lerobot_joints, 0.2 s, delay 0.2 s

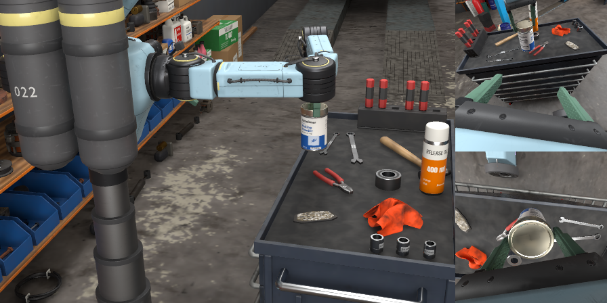R joints 90 93 -83 106 -89 97 -92, 325 -526 1110, 0 -1 -100, 96 27 -1, 84. L joints 93 14 -97 108 90 -26 161, 336 -184 1147, -5 -83 -55, -92 26 -30, 110. Torso joints 382. Camera -1416 -724 1709, 89 24 -39, 24 -97 -4
{"right_j1.pos": 89.5, "right_j2.pos": 93.3, "right_j3.pos": -83.0, "right_j4.pos": 106.3, "right_j5.pos": -88.5, "right_j6.pos": 96.6, "right_j7.pos": -92.3, "right_grip.pos": 77, "left_j1.pos": 93.2, "left_j2.pos": 13.7, "left_j3.pos": -96.8, "left_j4.pos": 108.3, "left_j5.pos": 89.6, "left_j6.pos": -26.5, "left_j7.pos": 160.5, "left_grip.pos": 100, "t1.pos": 382.4}

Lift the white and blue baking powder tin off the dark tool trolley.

{"right_j1.pos": 89.4, "right_j2.pos": 92.5, "right_j3.pos": -82.2, "right_j4.pos": 115.1, "right_j5.pos": -86.8, "right_j6.pos": 96.9, "right_j7.pos": -82.6, "right_grip.pos": 68, "left_j1.pos": 69.5, "left_j2.pos": 11.8, "left_j3.pos": -85.3, "left_j4.pos": 107.6, "left_j5.pos": 70.3, "left_j6.pos": -27.9, "left_j7.pos": 172.2, "left_grip.pos": 100, "t1.pos": 382.3}
